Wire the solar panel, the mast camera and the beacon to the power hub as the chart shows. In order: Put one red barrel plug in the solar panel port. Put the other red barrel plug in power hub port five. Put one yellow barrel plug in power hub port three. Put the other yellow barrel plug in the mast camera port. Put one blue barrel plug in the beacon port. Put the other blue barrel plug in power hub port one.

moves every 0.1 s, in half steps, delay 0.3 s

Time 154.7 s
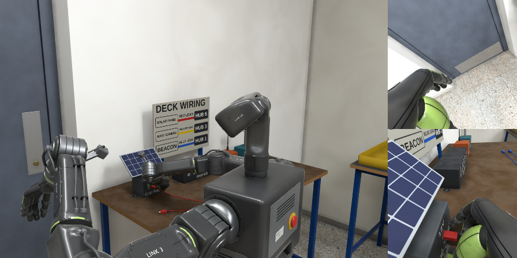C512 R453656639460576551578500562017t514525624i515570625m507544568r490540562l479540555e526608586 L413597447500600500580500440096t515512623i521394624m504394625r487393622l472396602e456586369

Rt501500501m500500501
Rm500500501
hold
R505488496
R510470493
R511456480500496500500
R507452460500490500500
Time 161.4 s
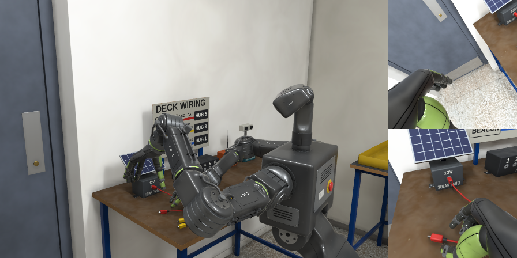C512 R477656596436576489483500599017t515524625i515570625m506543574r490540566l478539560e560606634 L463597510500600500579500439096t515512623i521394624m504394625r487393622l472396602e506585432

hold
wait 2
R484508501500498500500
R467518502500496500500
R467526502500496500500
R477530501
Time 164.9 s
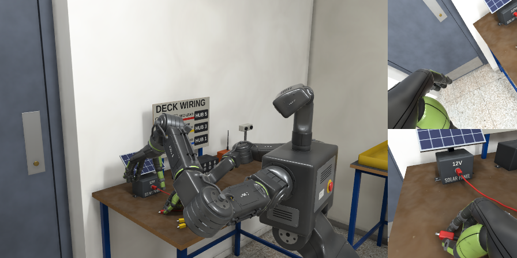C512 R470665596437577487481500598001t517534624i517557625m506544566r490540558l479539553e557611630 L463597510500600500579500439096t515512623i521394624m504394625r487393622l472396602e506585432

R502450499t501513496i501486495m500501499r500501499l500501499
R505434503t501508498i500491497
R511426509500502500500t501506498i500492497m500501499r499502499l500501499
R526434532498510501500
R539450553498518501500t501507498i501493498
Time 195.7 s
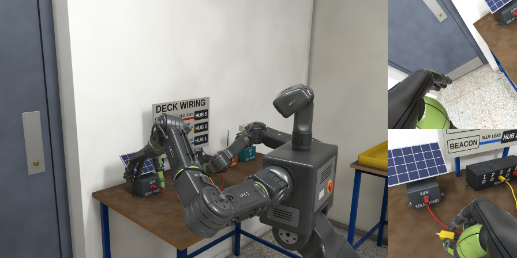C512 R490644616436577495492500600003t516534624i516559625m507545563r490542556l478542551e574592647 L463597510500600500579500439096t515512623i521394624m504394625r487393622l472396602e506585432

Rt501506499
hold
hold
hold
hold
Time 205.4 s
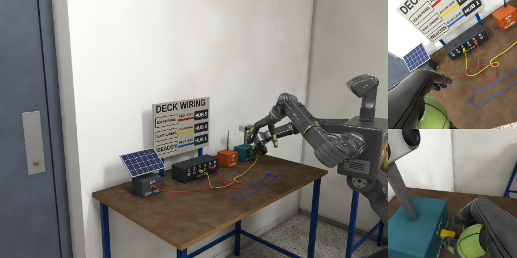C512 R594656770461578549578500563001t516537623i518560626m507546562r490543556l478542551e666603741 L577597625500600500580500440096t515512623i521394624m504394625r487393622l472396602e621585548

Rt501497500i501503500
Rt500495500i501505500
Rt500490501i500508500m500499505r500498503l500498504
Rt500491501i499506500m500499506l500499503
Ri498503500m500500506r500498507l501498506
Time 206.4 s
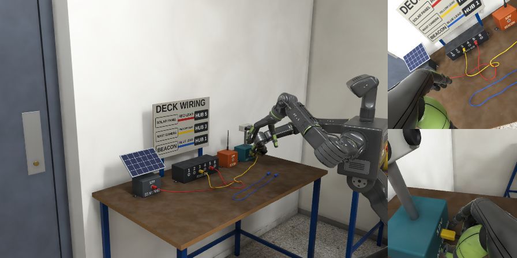C512 R594656770461578548577500563017t515525624i516570626m506545570r490541562l478540556e666603741 L577598625500600500580500440096t515512623i521394624m504394625r487393622l472396602e621585548

Rl501500501
Rr500499501
Rr500499501l500499501 Lm500501500
Rl500499501 Li498500500m500515500r500508501l500501501
Li496500500m500547485r500538496l502520507
Li495500500m501554465r502562471l505552498
Lm502539454r502552451l507561471
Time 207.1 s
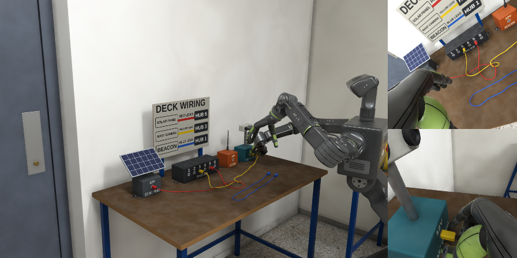C512 R594656770461578548577500563017t515524624i515570626m506543574r490540566l479539559e666603742 L577597625500600500580500440096t515512623i521394624m504395625r487393622l472396602e621585548

Li498500500m502516466r503524452l505539452
Lr501504474l502512465
Ll500499484
Ll500499496
R507486496 Lt500489501i500511501m500500499r500500499l500499497
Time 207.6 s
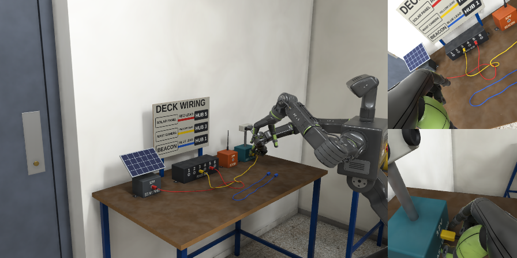C512 R594656770461578548577500563017t515524624i515570626m506543574r490540566l479539560e666603742 L577597625500600500580500440072t515512623i516395624m506456577r490460571l479462569e621585548

R512464490 Li500511502
R522444483 Lt500486501i500514501
R532434469 Lt500488500i500512500
R546432459500498500500e523448528 Lt500487500i500511500
R561434452497494499500e530430530 Lt500488500i500511500
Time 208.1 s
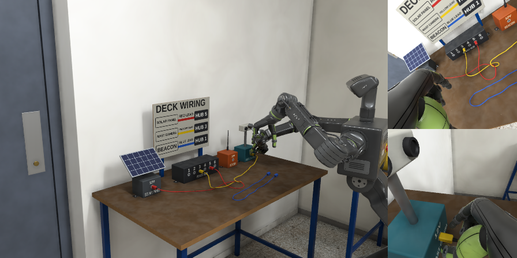C512 R596652769461578548577500563017t515524624i515570626m506544574r490540566l479539560e667601743 L577598625500600500580500440056t515502624i515405625m506456574r490460566l478461560e621585548

R572438457494488495500e544410533 L508510504502500499500t500489500i500512500
R582442473494478494500e561398536 L512530513507500496500t500490500i500512500
R581452492491470490500e573400534 L518552524512500492500t500491500i500506500e446632542
R573464507490468488500e581416534 L524570530515500489500t500501500e455650551
R565470515490466488500e584444535 L526580536517500486500t500495499i500509498m500500499r500500499l501500499
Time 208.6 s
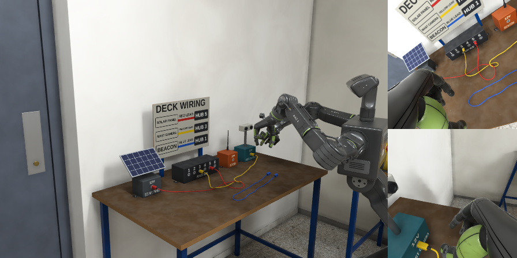C512 R610634758458579544572500569017t515524624i515570626m507543574r490540566l479539560e675584752 L578599625501600502580500440028t515483625i515425626m506456574r490460566l478461560e620587548

R563472520492466488500 L528578542517500486500t500498499i500504499m499500500r500499500l501500500
R561474521492466488500 L530574551517500486500t501491498i501508498m500500499r500499499l500500499
R559474522494466487500 L531568560517498486500t500499500i500499500m500500501r500500501l500501500
R558474520494466487500 L530560570517498486500t500494499i500505499m500500499r500500499l500500499
R556474520494466487500 L528550577517498488500t499503501i499495501m500500501r500500501l500500501e502546533
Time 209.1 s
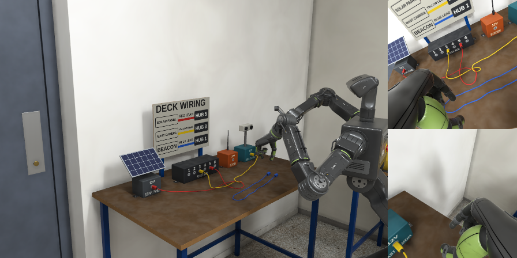C512 R628626760455586524547499588017t515524624i515570626m506543574r490540566l479539560e697565762 L584619636512598517580501440016t515476624i516434625m506457574r490460566l479461559e612622559

R556474520496464487500 L528542585517496488500e493542544
R558474520498464488500 L528534592515496489500e487540552
R558474520498466488500e593526517 L529530594516496491500e486540563
R556474520498466488500e590530512 L529528594516496491500e491546567
R556476518500466485500 L526528592516496491500
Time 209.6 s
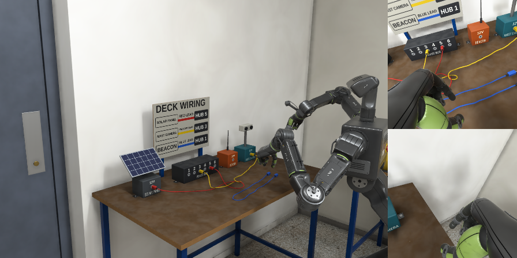C512 R643619765461592507516500599017t515524624i515570626m507544574r490540566l479539560e723564770 L591634657523592532582500442016t515475624i515432625m506457574r490460566l478461560e613637567

R556474518500464487500 L526530590516496491500
R556474518500464487500 L526532590514496491500
R557474516502466487500 L525530589514496491500
R555474516505466488500 L523534581514496491500
R555474515505464488500 L519540569512496492500
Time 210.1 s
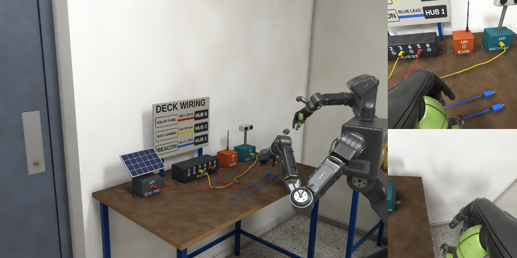C512 R659613770472596495483500599017t515524624i515570626m506544574r490540566l479539560e747571772 L598642683530584546584500445017t515476624i515431625m506457574r490460566l478461560e612649586

R555476515505464488500 L515544548509496495500
R555474515507464487500 L506546521
R555474515507466487500 L503536501
R554474513507466489500
R554474513509464489500 L499502496
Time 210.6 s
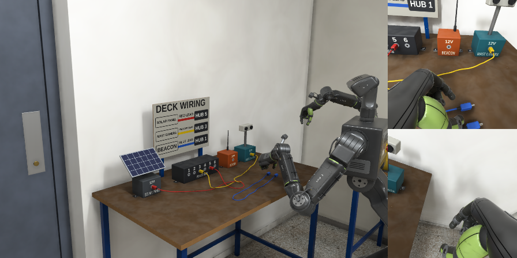C512 R674606775485599492452500588017t515524624i515570626m507544574r490540566l479539560e764582770 L603653702534577554585500447017t515476624i515431625m506457574r490460566l478461560e618659600

R555474515510464491500
R550476512508468491500
R543478510508472493500
R527486506506480494500
R511494503
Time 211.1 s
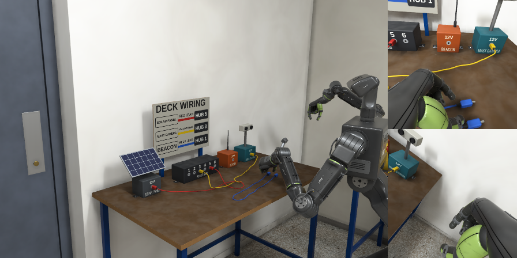C512 R690600779496600497427500568017t515524624i515570626m507544574r490540566l479539560e774591766 L604656702533577555585500448017t515476624i515431625m506457574r490460566l478461560e620661599

R502496499
hold
hold
hold
R499498496
R496498495
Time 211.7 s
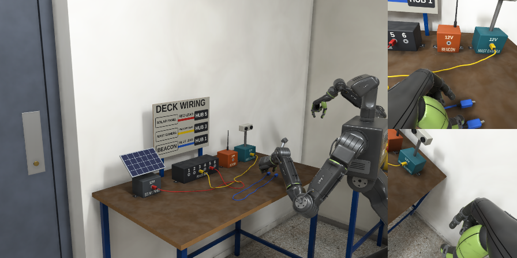C512 R695598781500600500420500559017t515524624i515570626m507544574r490540566l479539560e776593765 L604656702533577555585500448017t515476624i515431625m506457574r490460566l478461560e620661599

R494498494
hold
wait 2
L500508519502502499500
L500516540
L502524539
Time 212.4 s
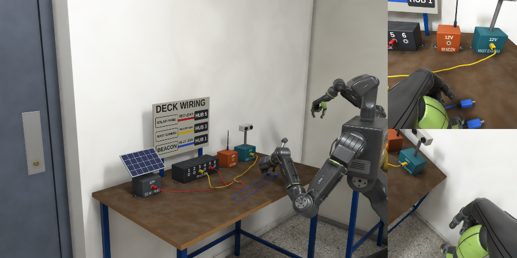C512 R694598781500600500420500560017t515524624i515570626m506544574r490540566l479539560e776593765 L604656702533577555585500448017t515476624i515431625m506457574r490460566l478461560e620661599

L501530529500502500500
L500532515
L498526501
L501516496
hold
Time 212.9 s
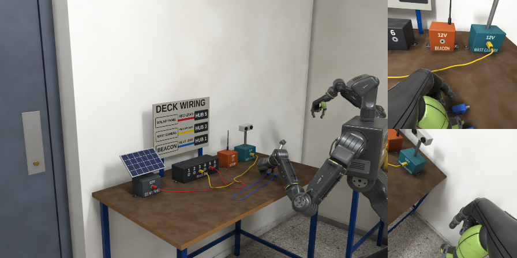C512 R694598781500600500420500560017t515524624i515570626m506544574r490540566l479539560e776593765 L604662710535576554584500446017t515476624i515431625m506457574r490460566l478461560e622663604

hold
hold
L500502500t499496500i500503500
hold
Li500504500
Lt499496500i500504500
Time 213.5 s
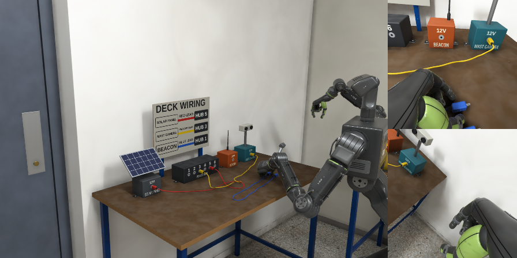C512 R694598781500600500420500560017t515524624i515570626m506544574r490540566l479539560e776593765 L604665710535576555584500446017t516475624i515431625m506457574r490460566l478461560e623664604

Lt499496500
L501502497t499496500i500504500
R499498498 Lt499496500i500504500
Lt499496500i500504500
Lt498496500i500505500
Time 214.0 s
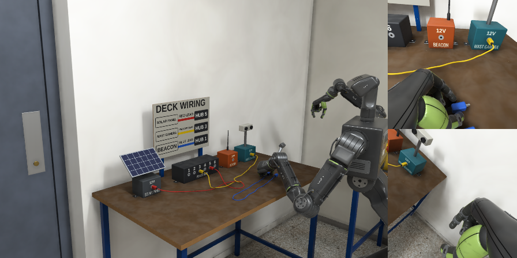C512 R694598781500600500420500560017t515524624i515570626m506544574r490540566l479539560e776593765 L604665711535576555584500446010t516471624i516435625m506457574r490460566l478461560e623664604

L499498498t498495500i500505500
L499478498t498495500i500506500
L499452498t499496499i500504499
L497432499502498499500t502491496i502509496m500500498r500500498l501500498
L496426499502494499500t502491497m500500497r500500497
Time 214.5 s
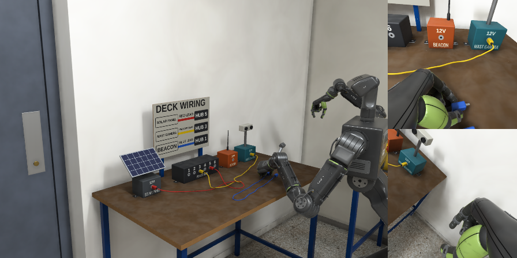C512 R694598781500600500420500560017t515524624i515570626m506544574r490540566l479539560e776593765 L604665711535576555584500446003t516467625i516440626m506457574r490460566l478461560e623664604

L487434504500484500500t501490497i501509497m500500497r500500497l501500497
L478448511500472500500i501509498m500500497r500500497
L476472516500466500500m500500497r500500497l501500497
L476492516500462500500
L476500516500462500500m500500497r500500497l500500498
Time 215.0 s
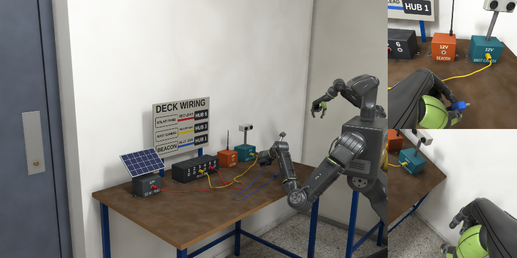C512 R694598781500600500420500560017t515524624i515570626m506544574r490540566l479539560e776593765 L602649711531576557587500452002t516466624i516441625m506456572r490460564l479461558e617660611

L476500516500462500500t501490497i502511496m500500497l500500498
L474500516500462500500t501491498i501510497m500500497r500499497l500500498
L474502516500462500500m500500497l500499498e505494542
L476500518498462501500t501490497i501509497e488482537
L476500518498462501500m500499498r499499499l500499499e476470532
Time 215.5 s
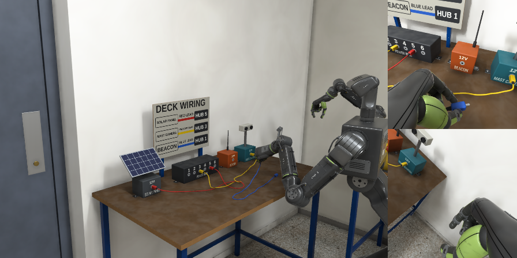C512 R694598781500600500420500560017t515524624i515570626m506544574r490540566l479539560e776593765 L595646716511576564599500484002t516465624i516441626m506456567r490460560l479461554e619660623

L474500518501462502500l500499499e478468536
L474502516501462502500r499499499e495478544
L474500516500462500500e508484552
L476498518500462500500e513482557
L475500520500462500500e513480557
